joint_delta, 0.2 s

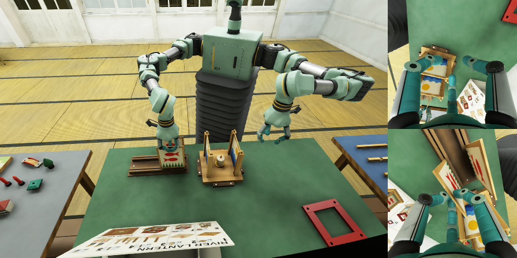R joints 91 12 -95 65 -120 104 50, 601 -60 172, -1 0 -100, -87 50 0, 0, tips 0 -7 145, 8 5 147, -5 2 145. L joints 92 60 -81 116 -127 122 91, 431 311 249, 0 0 -100, 22 98 0, 45, tips 0 31 146, 26 -15 146, -26 -15 147. Torso joints 386. Base. Camera 1023 265 763, -66 -33 -67, -44 90 0

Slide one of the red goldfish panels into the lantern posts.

R555500500500522546477519t500518489i473484478m523488481 L500500500500500500500501t500500500i500500500m500500500 B500500500
